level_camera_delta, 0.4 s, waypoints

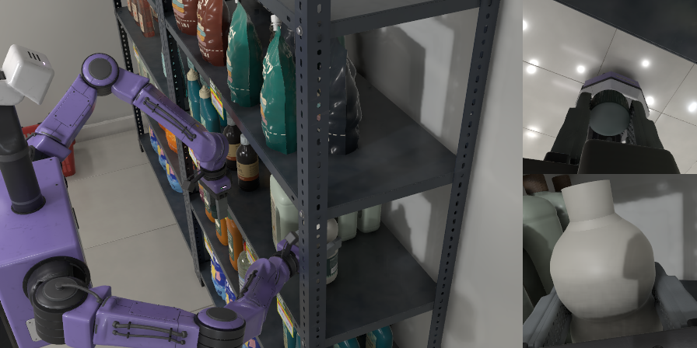R 107 1071 1231, 72 1 70, 70 1 -72, 73. L -172 1120 1412, 1 100 0, 55 0 -83, 38. Camera 1213, -3 58 82, 100 5 0

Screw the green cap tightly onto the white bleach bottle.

R419497448501508500495 L490396441500445500495
